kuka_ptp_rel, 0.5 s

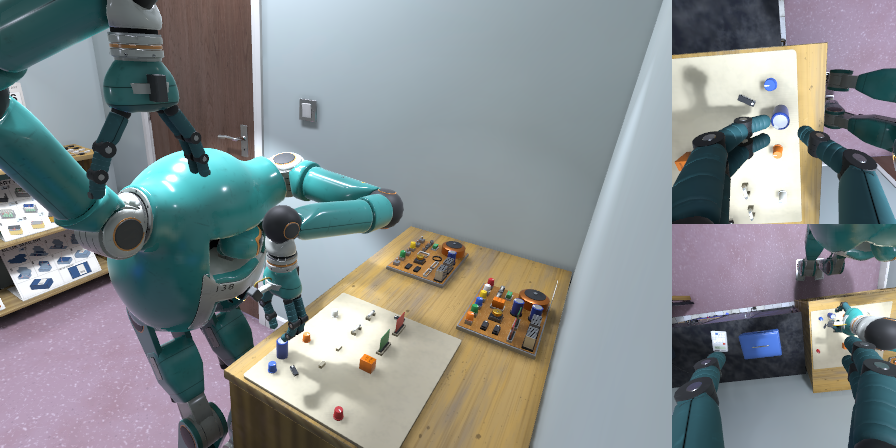R joints 29 147 29 85 -31 114 121, 330 -291 448, 0 0 -100, 0 100 0, 126, tips 0 -75 146, 12 74 147, -12 74 147. L joints 110 27 -67 108 -90 97 -78, 357 -70 79, 0 0 -100, -100 5 0, 29, tips 0 24 146, 12 -23 146, -12 -23 146. Torso joints 401. Base. Camera 850 -575 624, -54 74 -40, 79 61 5

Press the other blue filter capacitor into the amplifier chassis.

L: PTP_REL {A1 -1.15, A2 -0.39, A3 -1.51, A4 -0.10, A5 -1.97, A6 -0.82, A7 -0.72}
L: GRIP(29.2)
